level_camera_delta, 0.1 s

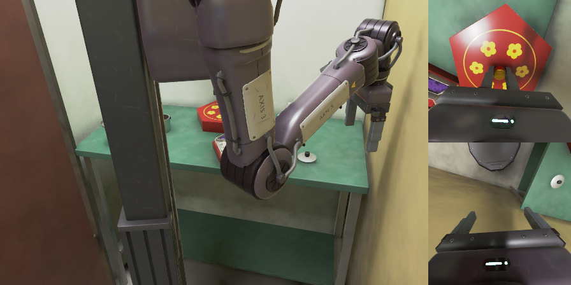R 303 393 692, 0 100 0, -5 0 100, 110. L 8 582 1275, 0 100 0, 30 0 95, 25. Base. Camera 642, -3 50 86, 100 5 0

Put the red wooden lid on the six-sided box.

R500500500500500500500 L500498500500500500475 B500500500
